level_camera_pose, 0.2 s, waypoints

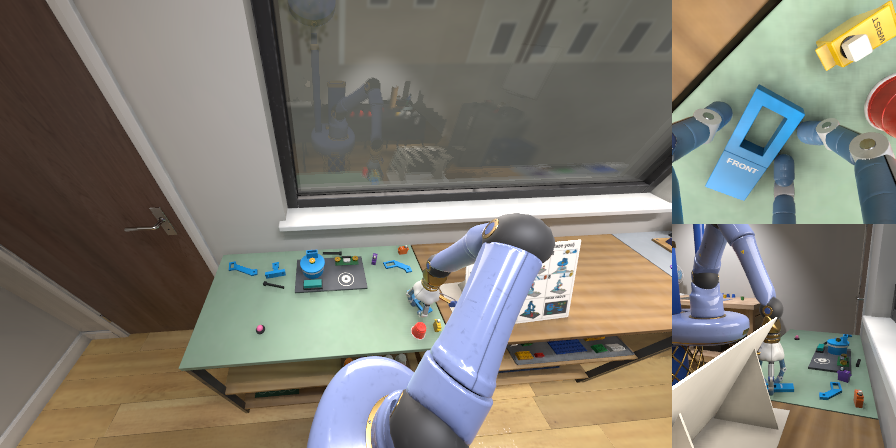R 319 809 433, 0 100 0, -91 -1 -40, 48, tips 0 -55 147, 18 11 146, -17 10 146. Base. Camera 1623, 0 66 75, 100 0 0
R580702358500600500409499460048t500500500i500500500m500500500 B500500500

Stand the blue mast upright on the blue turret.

R580703358500600500409499460049t500501499i499500501m498501501
